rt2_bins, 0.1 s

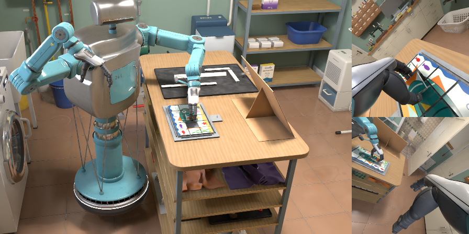R 360 -400 363, 0 0 -100, 92 38 0, 96, tips 15 -12 123, 21 106 124, 4 106 125. L 542 47 54, -1 0 -100, -65 76 0, 50, tips 15 -13 124, 24 -79 126, 6 -79 125. Base. Camera 1395 -1398 1050, -47 72 -52, 83 56 2

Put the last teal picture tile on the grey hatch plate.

0 128 128 128 128 128 128 0 128 128 128 128 128 128 128 128 128 132 123 125 128 128 132 162 128 128 128 128 128 128 128 128 128 128 128 128
